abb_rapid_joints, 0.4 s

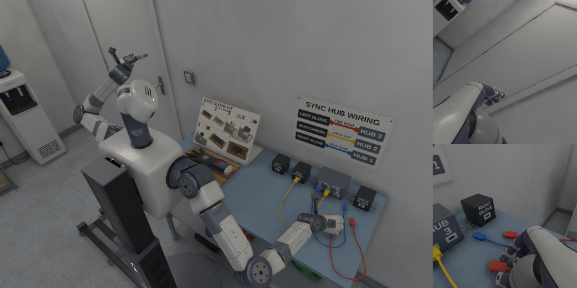R joints -22 48 16 94 23 -33 89, 488 -588 26, 62 24 -75, 39 -92 3, 5, tips 15 32 124, 16 60 125, 6 44 69, -10 40 61, -21 40 56. L joints 48 82 3 135 36 -99 152, 443 462 615, 100 1 3, 0 -98 18, 96, tips 15 12 123, 21 -106 124, 4 -106 125, -13 -107 122, -28 -104 102. Torso joints 723. Base. Camera -348 -709 1068, 59 53 -62, 61 -79 -9
T_ROB_R: MoveAbsJ [-21.6,48.2,16.4,93.6,22.7,-33.1,89.1], vmax, fine, tool0;
T_ROB_R: g_MoveTo 5.5;
T_ROB_R: Set_thumb [15.2,31.5,124.2];
T_ROB_R: Set_index [15.6,59.9,125.4];
T_ROB_R: Set_middle [6.4,44.2,69.1];
T_ROB_R: Set_ring [-9.6,40.0,61.3];
T_ROB_R: Set_little [-20.6,39.6,55.7];
T_ROB_L: MoveAbsJ [47.9,82.1,2.6,134.7,35.9,-99.4,151.8], vmax, fine, tool0;
T_ROB_L: g_MoveTo 96.0;
T_ROB_L: Set_thumb [15.0,12.0,123.1];
T_ROB_L: Set_index [21.1,-105.6,124.2];
T_ROB_L: Set_middle [4.0,-106.2,125.3];
T_ROB_L: Set_ring [-12.6,-106.9,121.5];
T_ROB_L: Set_little [-28.2,-104.4,102.2];
Set_torso [722.7];
Set_base [0.0,0.0,0.0];

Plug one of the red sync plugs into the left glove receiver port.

T_ROB_R: MoveAbsJ [-14.2,39.7,13.7,107.1,8.3,-53.4,96.7], vmax, fine, tool0;
T_ROB_R: g_MoveTo 0.0;
T_ROB_R: Set_thumb [17.3,43.5,120.5];
T_ROB_R: Set_index [17.6,47.8,121.4];
T_ROB_R: Set_middle [6.5,44.3,65.3];
T_ROB_R: Set_ring [-9.5,39.9,57.6];
T_ROB_R: Set_little [-20.9,40.6,52.6];
T_ROB_L: MoveAbsJ [48.6,82.2,2.0,134.6,36.0,-99.4,151.8], vmax, fine, tool0;
Set_base [-0.1,-0.1,0.0];
